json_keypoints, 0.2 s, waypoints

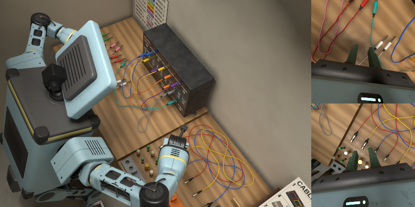R 473 -305 176, 26 27 -93, 70 -71 -1, 30. L 428 337 99, 29 15 -95, 43 -90 -1, 29. Base. Camera 10 -743 1519, 32 43 -84, 84 -53 5
{"right": {"points": [442.3, -338.0, 287.4, 455.9, -287.5, 176.5, 490.9, -322.8, 175.9]}, "left": {"points": [392.6, 319.7, 212.4, 438.2, 315.1, 98.8, 416.9, 359.6, 99.2]}, "base": [0.0, 0.0, 0.000]}

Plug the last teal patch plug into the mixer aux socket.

{"right": {"points": [442.8, -338.2, 286.9, 456.2, -287.8, 176.0, 491.2, -323.2, 175.3]}, "left": {"points": [433.7, 342.3, 206.9, 490.1, 345.4, 98.3, 467.3, 389.0, 98.8]}, "base": [0.2, -0.1, 0.000]}
